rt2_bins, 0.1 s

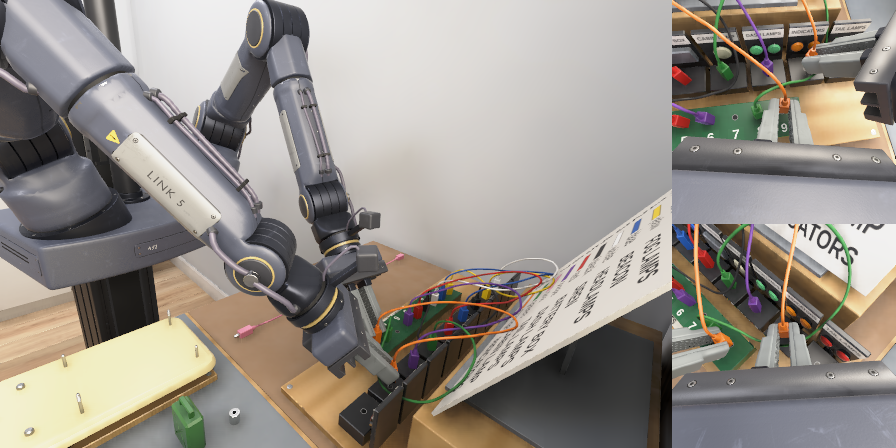R 662 -75 61, 59 40 -71, 56 -83 0, 11. L 614 -10 62, 64 -31 -71, -44 -90 0, 11. Base. Camera 760 -419 382, -45 83 -34, 86 50 7

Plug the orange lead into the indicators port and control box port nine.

0 128 128 125 128 128 128 255 128 128 125 128 128 128 255 128 128 128
